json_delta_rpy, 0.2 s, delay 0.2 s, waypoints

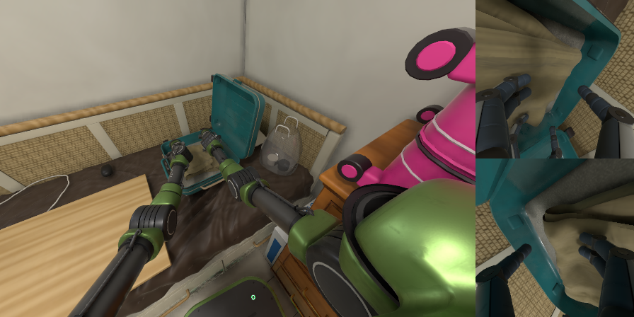R 937 -169 79, 58 5 -81, -80 19 -57, 74, tips 0 -46 145, 12 46 147, -12 45 146. L 902 -17 91, 64 -9 -77, 74 33 58, 73, tips 0 45 145, 12 -44 147, -12 -44 147. Base. Head -24 44. Camera 110 -34 724, 65 -29 -70, -41 -91 0

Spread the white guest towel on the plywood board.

{"right": {"position": {"x": -2.3, "y": -0.2, "z": 1.1}, "rotation": {"roll": -0.2, "pitch": -0.1, "yaw": -0.1}, "grip": 0.58, "index": {"index_x": 0.0, "index_y": -0.8, "index_z": 0.0}}, "left": {"position": {"x": -1.5, "y": 1.7, "z": 1.2}, "thumb": {"thumb_x": 0.0, "thumb_y": 0.3, "thumb_z": 0.3}, "index": {"index_x": 0.0, "index_y": -0.3, "index_z": -0.2}, "middle": {"middle_x": 0.0, "middle_y": 0.4, "middle_z": 0.0}}}
